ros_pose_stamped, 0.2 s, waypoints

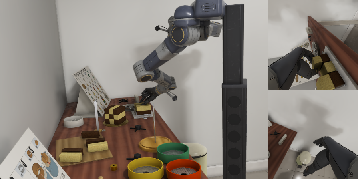R 319 -406 346, 12 5 -99, 29 -96 -2, 96, tips 15 -12 123, 21 106 124, 4 106 125, -13 107 122, -28 104 102. L 437 -174 65, 70 36 -62, -47 88 -3, 22, tips 15 -27 124, 24 -64 125, 6 -65 125, -10 -42 60, -22 -41 54. Base. Camera -161 1474 515, 36 -91 -20, -93 -35 -7
right_pose: {position: {x: 0.3189, y: -0.4056, z: 0.3460}, orientation: {x: -0.987, y: -0.145, z: -0.062, w: 0.017}}
right_gripper: {position: 0.0960}
right_thumb: {thumb_x: 0.0149, thumb_y: -0.0121, thumb_z: 0.1231}
right_index: {index_x: 0.0211, index_y: 0.1056, index_z: 0.1242}
right_middle: {middle_x: 0.0039, middle_y: 0.1063, middle_z: 0.1253}
right_ring: {ring_x: -0.0126, ring_y: 0.1067, ring_z: 0.1216}
right_little: {little_x: -0.0282, little_y: 0.1044, little_z: 0.1022}
left_pose: {position: {x: 0.4366, y: -0.1739, z: 0.0647}, orientation: {x: -0.228, y: 0.870, z: 0.092, w: 0.428}}
left_gripper: {position: 0.0224}
left_thumb: {thumb_x: 0.0147, thumb_y: -0.0271, thumb_z: 0.1243}
left_index: {index_x: 0.0239, index_y: -0.0644, index_z: 0.1253}
left_middle: {middle_x: 0.0059, middle_y: -0.0645, middle_z: 0.1254}
left_ring: {ring_x: -0.0104, ring_y: -0.0417, ring_z: 0.0598}
left_little: {little_x: -0.0218, little_y: -0.0405, little_z: 0.0544}
base: {forward: 0.0000, left: 0.0000, turn_left: 0.000}

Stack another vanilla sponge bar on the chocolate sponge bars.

right_pose: {position: {x: 0.3191, y: -0.4056, z: 0.3460}, orientation: {x: -0.987, y: -0.145, z: -0.062, w: 0.017}}
right_thumb: {thumb_x: 0.0149, thumb_y: -0.0120, thumb_z: 0.1231}
left_pose: {position: {x: 0.4366, y: -0.1737, z: 0.0644}, orientation: {x: -0.227, y: 0.870, z: 0.092, w: 0.428}}
left_gripper: {position: 0.0243}
left_thumb: {thumb_x: 0.0147, thumb_y: -0.0255, thumb_z: 0.1243}
left_index: {index_x: 0.0239, index_y: -0.0659, index_z: 0.1252}
left_middle: {middle_x: 0.0059, middle_y: -0.0660, middle_z: 0.1254}
left_ring: {ring_x: -0.0106, ring_y: -0.0420, ring_z: 0.0595}
left_little: {little_x: -0.0214, little_y: -0.0405, little_z: 0.0543}
base: {forward: -0.0001, left: 0.0001, turn_left: 0.000}
